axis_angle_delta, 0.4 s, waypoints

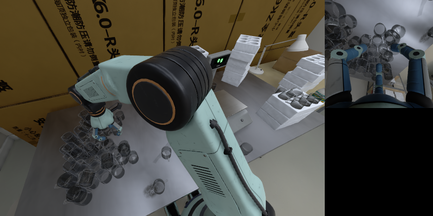R 433 295 996, -1 -1 -100, -100 6 1, 62, tips 0 -39 146, 34 19 146, -34 20 147. Base. Head -22 47. Camera 48 180 1505, 63 -26 -73, -38 -93 0

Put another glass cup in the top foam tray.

position: 2.5 13.5 -3.1; rotation: 0.03 -0.01 1.00 21.6; gripper: 6.3; thumb: 0.0 0.0 0.0; index: 0.0 -0.1 0.0; middle: 0.0 0.0 0.0
base: 0.0 0.0 0.0
